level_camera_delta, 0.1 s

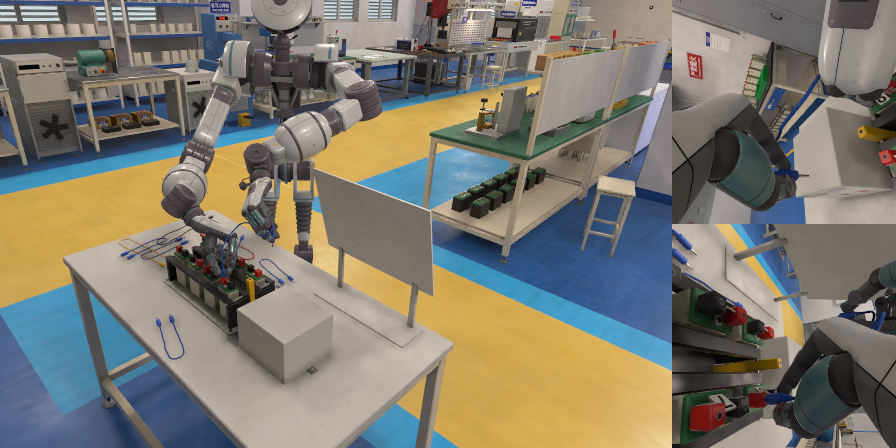R -314 744 1192, 14 74 -65, 99 -12 9, 1, tips 18 43 153, 24 74 155, 9 56 78. L -168 639 1221, 55 77 -33, 38 13 92, 0, tips 21 -46 153, 24 -73 155, 9 -55 79. Base. Camera 920, 1 44 90, 100 -3 0

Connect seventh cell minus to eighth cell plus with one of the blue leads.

R500502501500500500506t501494500i499507500m500498503 L500503500500500500500t502487496i502513496m500500500 B500500500
